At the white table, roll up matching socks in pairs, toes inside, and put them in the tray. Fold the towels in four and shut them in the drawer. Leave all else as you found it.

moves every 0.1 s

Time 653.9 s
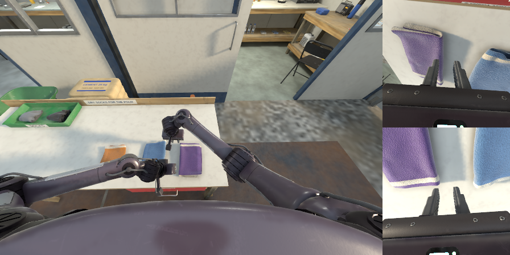C555 R475672344501599517400500505026e537604283 L473672303526591532404526505026e381589256 E500554

B478531500
B472539500
B467545501
B464549501
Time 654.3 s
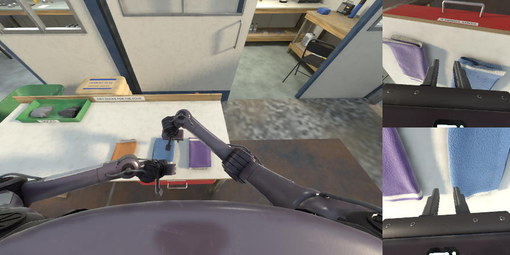C555 R475672344501598517400500504026e538605283 L473672303526591533404526505026e382589257 E500554

B463551500
B463551500
B464549500
B466546500
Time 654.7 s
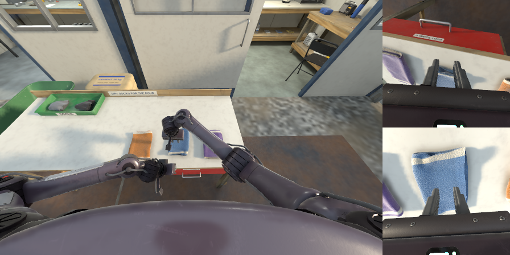C555 R475672345501598517400500504026e539605284 L474672304527591533404526505026e383590258 E500554

B470541500
B475534500
B481526500
B488516500
